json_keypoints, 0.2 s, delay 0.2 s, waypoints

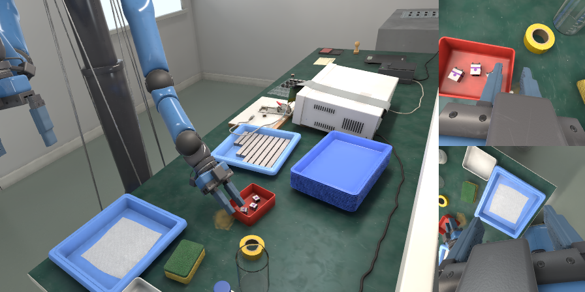R 706 -8 373, 21 7 -97, -9 -99 -9, 94. L 648 396 49, 64 42 -64, 55 -84 0, 30. Camera 1265 300 632, -85 10 -52, 18 98 -11
{"right": {"points": [680.6, -16.3, 489.9, 711.4, 48.9, 378.3, 701.1, -64.1, 367.7]}, "left": {"points": [570.8, 345.7, 126.1, 661.4, 375.3, 49.1, 634.3, 416.8, 49.1]}}

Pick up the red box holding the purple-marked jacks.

{"right": {"points": [681.2, -16.8, 490.4, 710.5, 48.6, 378.6, 700.8, -64.5, 368.0]}, "left": {"points": [573.5, 347.8, 119.6, 664.3, 377.2, 42.7, 637.1, 418.8, 42.6]}}
